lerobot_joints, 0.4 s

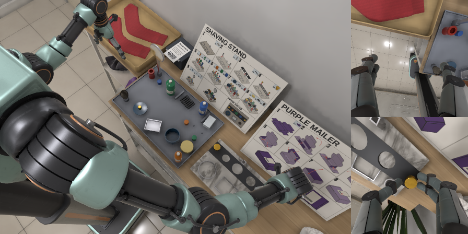R joints 12 46 48 48 -72 26, 389 -636 101, 0 0 -100, 56 -83 0, 31, tips 0 -24 145, 12 24 146, -12 23 147. L joints 14 -1 92 -1 -106 90, 491 230 189, 0 0 -100, 0 -100 0, 126, tips 0 75 145, 12 -74 147, -12 -74 147. Torso joints 918. Base. Camera 94 -440 1032, 33 25 -91, 61 -79 0
{"right_j1.pos": 11.7, "right_j2.pos": 45.7, "right_j3.pos": 47.6, "right_j4.pos": 47.6, "right_j5.pos": -71.7, "right_j6.pos": 25.7, "right_grip.pos": 24, "right_thumb_x.pos": 0.0, "right_thumb_y.pos": -24.1, "right_thumb_z.pos": 145.1, "right_index_x.pos": 11.5, "right_index_y.pos": 24.0, "right_index_z.pos": 146.4, "right_middle_x.pos": -11.5, "right_middle_y.pos": 23.0, "right_middle_z.pos": 146.6, "left_j1.pos": 14.2, "left_j2.pos": -1.0, "left_j3.pos": 92.1, "left_j4.pos": -1.0, "left_j5.pos": -106.3, "left_j6.pos": 90.0, "left_grip.pos": 100, "left_thumb_x.pos": 0.0, "left_thumb_y.pos": 75.1, "left_thumb_z.pos": 145.5, "left_index_x.pos": 11.5, "left_index_y.pos": -74.1, "left_index_z.pos": 146.5, "left_middle_x.pos": -11.5, "left_middle_y.pos": -74.1, "left_middle_z.pos": 146.5, "t1.pos": 918.2, "forward.pos": 0.0, "left.pos": 0.0, "turn_left.pos": 0.0}

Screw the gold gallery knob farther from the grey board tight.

{"right_j1.pos": 12.1, "right_j2.pos": 45.8, "right_j3.pos": 46.8, "right_j4.pos": 47.7, "right_j5.pos": -71.7, "right_j6.pos": -27.3, "right_grip.pos": 24, "right_thumb_x.pos": 0.0, "right_thumb_y.pos": -24.0, "right_thumb_z.pos": 145.1, "right_index_x.pos": 11.5, "right_index_y.pos": 24.2, "right_index_z.pos": 146.2, "right_middle_x.pos": -11.5, "right_middle_y.pos": 23.5, "right_middle_z.pos": 146.2, "left_j1.pos": 14.2, "left_j2.pos": -1.0, "left_j3.pos": 92.1, "left_j4.pos": -1.0, "left_j5.pos": -106.3, "left_j6.pos": 90.0, "left_grip.pos": 100, "left_thumb_x.pos": 0.0, "left_thumb_y.pos": 75.2, "left_thumb_z.pos": 145.4, "left_index_x.pos": 11.5, "left_index_y.pos": -74.1, "left_index_z.pos": 146.5, "left_middle_x.pos": -11.5, "left_middle_y.pos": -74.1, "left_middle_z.pos": 146.5, "t1.pos": 918.2, "forward.pos": 0.0, "left.pos": 0.0, "turn_left.pos": 0.0}
